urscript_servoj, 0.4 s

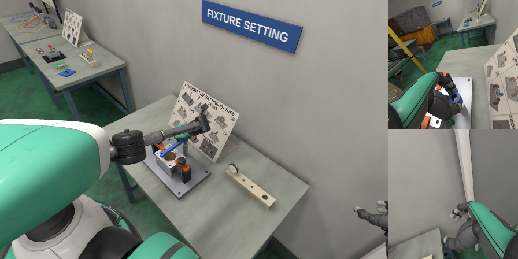R joints 57 118 -60 110 104 -26 63, 435 -526 453, 59 49 -64, 64 -77 0, 44, tips 15 17 124, 24 76 125, 7 77 125, -10 40 66, -21 39 59. L joints 73 -14 -67 6 21 -89 138, 625 160 174, 31 12 -94, 28 -96 -3, 23, tips 16 -26 124, 22 -64 125, 6 -64 125, -10 -43 56, -22 -42 51. Torso joints 436. Base. Camera -18 -306 963, 62 39 -68, 54 -84 0
servoj([0.9977, 2.0544, -1.0434, 1.9138, 1.8139, -0.4587, 1.0972]) # right
rq_move(137) # right
set_thumb([0.015, 0.017, 0.124]) # right
set_index([0.024, 0.076, 0.125]) # right
set_middle([0.007, 0.077, 0.125]) # right
set_ring([-0.010, 0.040, 0.066]) # right
set_little([-0.021, 0.039, 0.059]) # right
servoj([1.2737, -0.2523, -1.1752, 0.1107, 0.3583, -1.5597, 2.4167]) # left
rq_move(193) # left
set_thumb([0.016, -0.026, 0.124]) # left
set_index([0.022, -0.064, 0.125]) # left
set_middle([0.006, -0.064, 0.125]) # left
set_ring([-0.010, -0.043, 0.056]) # left
set_little([-0.022, -0.042, 0.051]) # left
set_torso([0.436])
set_base([0.000, 0.000, 0.0000])

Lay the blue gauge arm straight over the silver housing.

servoj([0.9917, 2.0510, -1.0432, 1.9141, 1.8051, -0.4539, 1.1050]) # right
set_index([0.024, 0.077, 0.125]) # right
set_middle([0.006, 0.076, 0.125]) # right
servoj([1.2547, -0.2080, -1.2544, 0.1908, 0.4316, -1.5835, 2.4409]) # left
rq_move(233) # left
set_thumb([0.019, -0.059, 0.111]) # left
set_index([0.021, -0.048, 0.120]) # left
set_middle([0.006, -0.049, 0.119]) # left
set_torso([0.438])
set_base([0.000, 0.000, 0.0003])
